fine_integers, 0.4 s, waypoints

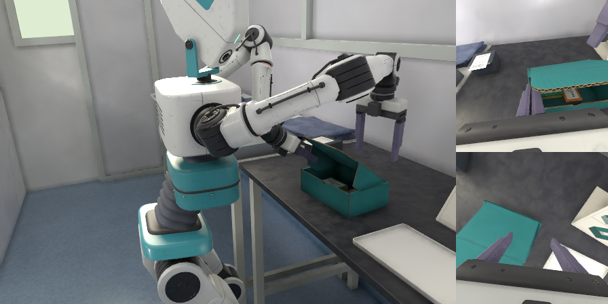R 541 -159 185, 3 8 -100, 40 -91 -6, 103. L 435 33 112, 79 15 -59, 19 -98 0, 2. Base. Camera -151 -1085 575, 24 92 -32, 96 -27 -5
54058,-15881,18508,-29985,-6314,-761,10292,43474,3282,11202,-27202,-2626,-13738,176,0,0,0

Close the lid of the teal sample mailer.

51746,-8246,17439,-30292,-8021,-105,12043,43357,3181,10613,-27573,-2563,-13132,0,-1,-6,-4
